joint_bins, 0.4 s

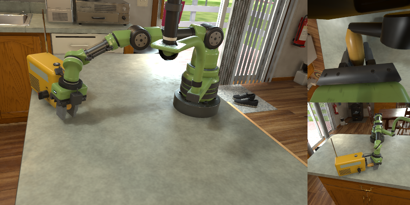R joints -48 86 31 -23 63 50, 335 346 29, 18 7 -98, -27 -95 -12, 27. Camera -182 871 458, 34 -82 -47, -90 -42 9

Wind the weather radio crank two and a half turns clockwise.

127 103 140 125 144 121 69
